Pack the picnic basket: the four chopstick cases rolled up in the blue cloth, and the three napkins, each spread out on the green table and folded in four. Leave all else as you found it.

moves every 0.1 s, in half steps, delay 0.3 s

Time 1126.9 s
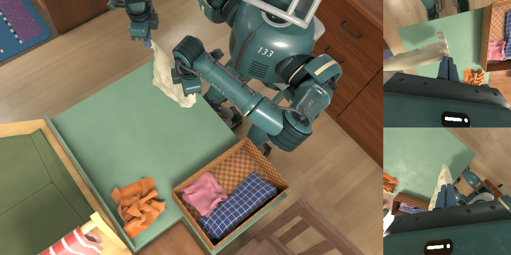C565 R477735432511599499514499599002e469701505 L508735391503599511522510403002e566698343

hold
hold
hold
hold
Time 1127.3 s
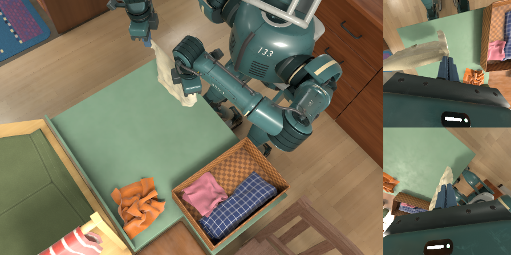C565 R477735432511599499514499599002e469701504 L508735391503599511522510403002e566698343

hold
hold
hold
hold
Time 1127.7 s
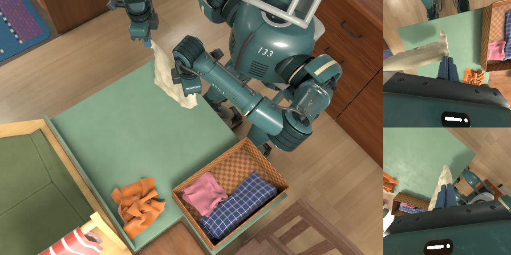C565 R477735432511599499514499599002e469701504 L508735391502599511522510403002e566698343

hold
hold
hold
hold
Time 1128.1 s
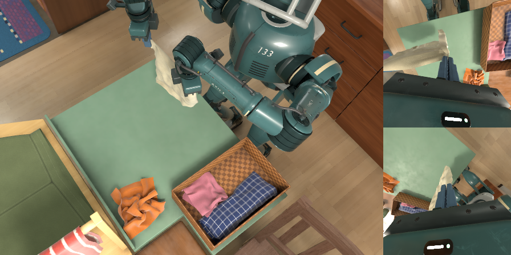C565 R477735432511599499514499599002e469701504 L508735391502599511522510403002e566698343

hold
L500502500501502498500
R500506500501500498500 L500506500
R497512500504500498500 L500512500501504498500
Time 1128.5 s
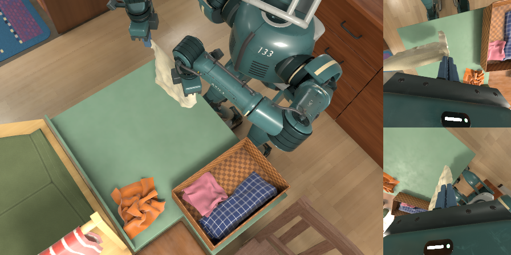C565 R477735432511599499514499599002e469701504 L508735391502599511522510403002e566698343

R494522501505500496500 L498522499504508495500
R493532500506500495500 L494532498505510494500
R488540499508500493500 L491540496504510491500e484520498
R486544495508500493500 L488542493504508491500e484520498
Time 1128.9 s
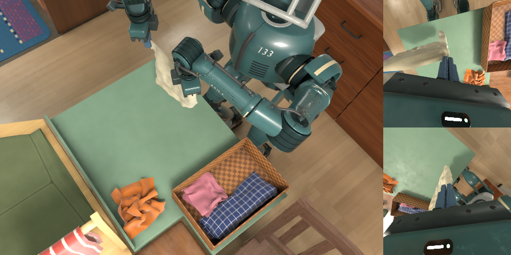C565 R477737432512599501514498599002e469702504 L508737391504599511520510403002e565699343

R483542490505500494500 L483542490505506494500e484524498
R476540485504500495500 L477540483504502495500
R472534484504500495500 L474534481504500495500
R470530480504500495500e493506472 L471532479504500495500
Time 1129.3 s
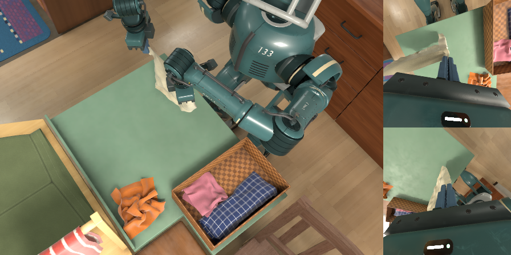C565 R475745431517598506514492599002e466705502 L506745390511598514514513402002e562703342

R468530479502500497500 L469530478502500497500
R467528478501500498500 L469528478501500498500
R467528478501500498500 L468528476501500498500
R469530478 L468530476
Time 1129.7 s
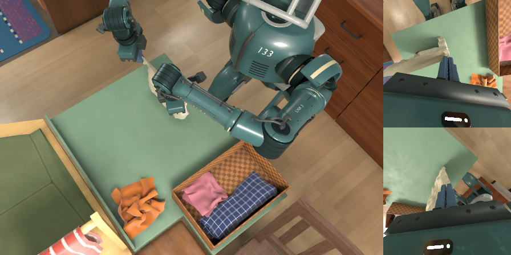C565 R469752428521597509513488598002e464707497 L500753386515597518514516402002e558709342

R471532479 L469532478
R470532480502500501500 L471532479e483514510
R470534480 L473534480500500500500e483516510
R473534480 L473536480e483518510
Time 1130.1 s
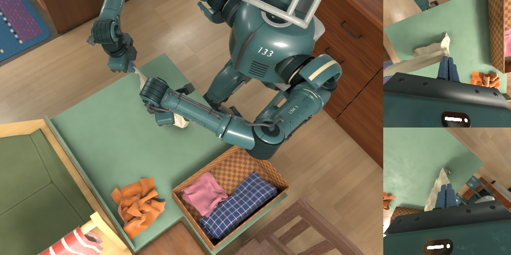C565 R462759422523597510513487598002e463710491 L493759381516597519515517402002e553714343

R471536482 L473536480
R471536482 L474534478
R473536480 L475538479
R473536480 L473538480
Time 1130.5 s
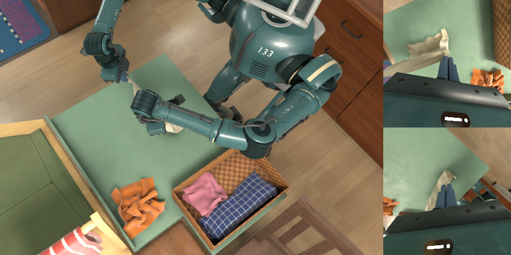C565 R456766418523597511513486598002e462713485 L487766377517597519515517403002e550718346

R473536483 L474536481
R475538484 L474536481
R474538481 L474536481
R473536480 L475538479
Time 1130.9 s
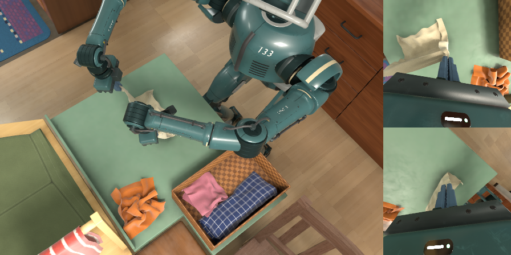C565 R450774413523597511513486598002e461718479 L481774372516597519515517403002e546723348

R471536482 L474536478
R473534483499500502500 L473534480499502502500
R479526487 L479526485
R485518489 L485520489496500502500
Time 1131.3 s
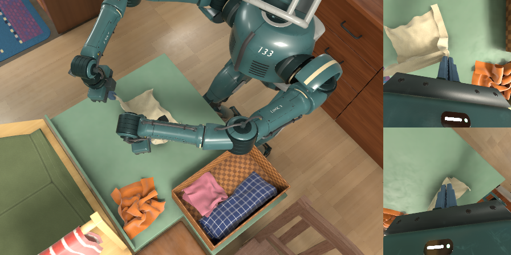C565 R444782409523597510513486598002e461722472 L476782368516597519515517403002e541729353

R489514492499500502500 L488512496498502503500
R490514493 L488510499498502503500
R490516493499500502500 L493514492499498502500
R490528493498500503500e504506495 L498512489e496562505
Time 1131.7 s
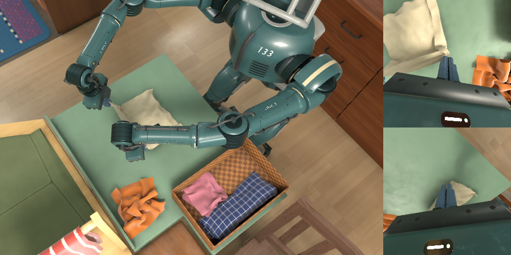C565 R440788406522597510513487598002e461727467 L471788364516597519514516402002e537733358

R490538493498500503500e500518493
R494526495e500516493
R497510498499500502500 L501502496498498499500
hold
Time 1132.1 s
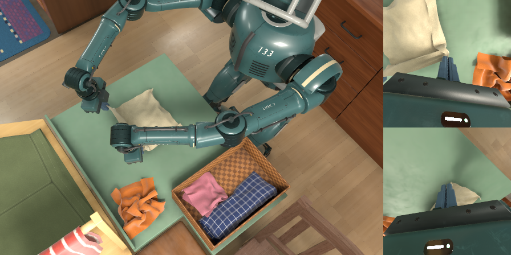C565 R437792404521597509513488598002e462729465 L469790364514597518513516402002e536738360

hold
hold
R500502500 L500502500500498500500
R499504502 L500506500497494500500
